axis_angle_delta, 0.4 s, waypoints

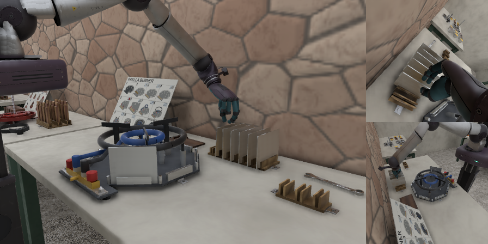R 579 -407 959, 0 0 -100, -32 -95 0, 16, tips 15 31 125, 24 62 125, 6 62 125, -10 40 66, -22 39 59. Base. Camera -434 -773 1189, 86 47 -22, 48 -88 -2

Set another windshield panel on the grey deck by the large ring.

position: -0.1 -0.2 -2.6; rotation: -0.55 -0.41 -0.73 0.1; thumb: 0.0 0.0 0.0; index: 0.0 0.0 0.0; middle: 0.0 0.0 0.0; ring: 0.0 0.0 0.0; little: 0.0 0.0 0.0
base: 0.0 0.0 0.0
